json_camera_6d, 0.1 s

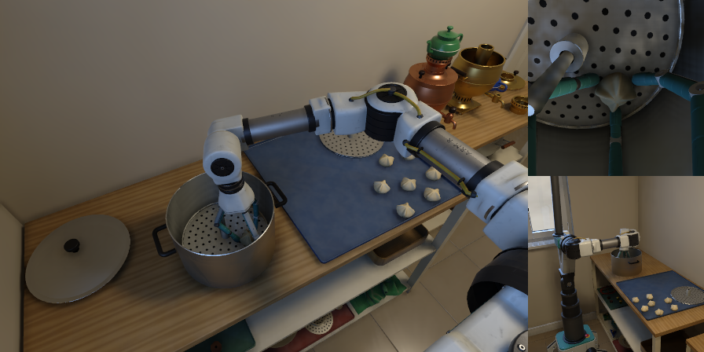R -41 165 860, 16 71 69, 99 -14 -8, 46, tips 0 -30 199, 25 15 200, -26 14 200. Base. Camera 799, -4 -69 -72
{"arm": {"position": [-0.041, 0.165, 0.860], "rotation": [-0.043, -0.691, 0.721, 0.987, -0.142, -0.077], "gripper": 0.046, "thumb": [0.000, -0.030, 0.199], "index": [0.025, 0.015, 0.200], "middle": [-0.026, 0.014, 0.200]}, "base": [0.000, 0.000, 0.000]}

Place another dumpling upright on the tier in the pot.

{"arm": {"position": [-0.041, 0.164, 0.860], "rotation": [-0.043, -0.692, 0.721, 0.987, -0.142, -0.077], "gripper": 0.052, "thumb": [0.000, -0.032, 0.199], "index": [0.028, 0.016, 0.200], "middle": [-0.028, 0.016, 0.200]}, "base": [0.000, 0.000, 0.000]}
